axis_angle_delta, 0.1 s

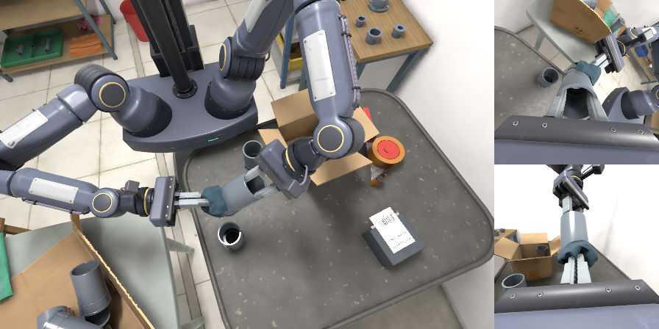R 440 31 286, 17 98 -7, 97 -16 16, 3. L 450 140 330, -1 -70 -71, -73 -49 48, 36. Base. Camera 630 118 867, -40 4 -91, 22 97 -5

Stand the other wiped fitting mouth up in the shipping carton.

right position: -0.2 0.2 0.0; rotation: 0.03 -0.76 -0.65 2.3; gripper: 0.0
left position: -0.1 -0.1 0.0; rotation: -0.03 0.69 0.72 21.5; gripper: 5.2
base: 0.0 0.0 0.0
